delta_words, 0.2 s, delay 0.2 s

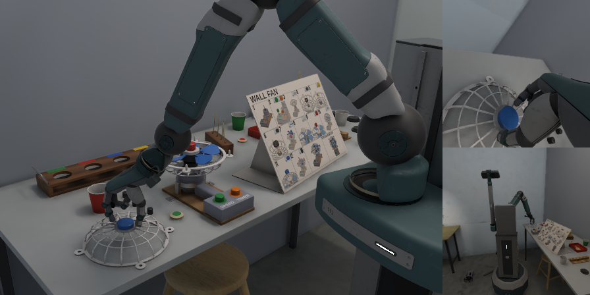R -208 521 867, -1 100 0, -96 -1 28, 32, tips 15 14 124, 15 79 125, 6 44 74. Base. Camera 580, 1 37 93, 100 -2 0

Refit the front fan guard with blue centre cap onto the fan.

R down 2 close 8t500505500i500495500m500500500 B500500500
